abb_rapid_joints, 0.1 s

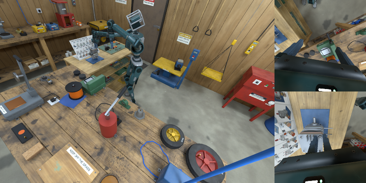R joints 78 27 -63 68 -108 105 162, 577 -197 1076, 0 0 -100, -80 59 0, 18. L joints 151 56 -118 87 -59 115 -150, 389 357 1351, 0 0 -100, 0 100 0, 110. Torso joints 486. Base. Camera 491 1623 1887, -26 -67 -69, -96 25 12
T_ROB_R: MoveAbsJ [78.1,26.8,-63.1,67.7,-108.2,105.2,162.4], vmax, fine, tool0;
T_ROB_R: g_MoveTo 17.7;
T_ROB_L: MoveAbsJ [150.9,56.0,-118.4,87.3,-58.7,115.1,-149.8], vmax, fine, tool0;
T_ROB_L: g_MoveTo 110.0;
Set_torso [486.2];
Set_base [0.0,0.0,0.0];

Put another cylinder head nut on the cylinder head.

T_ROB_R: MoveAbsJ [80.1,26.8,-62.5,67.8,-107.4,107.3,162.5], vmax, fine, tool0;
T_ROB_R: g_MoveTo 18.0;
T_ROB_L: MoveAbsJ [151.0,56.0,-118.3,87.3,-58.7,115.2,-149.8], vmax, fine, tool0;
Set_base [0.0,0.1,0.0];
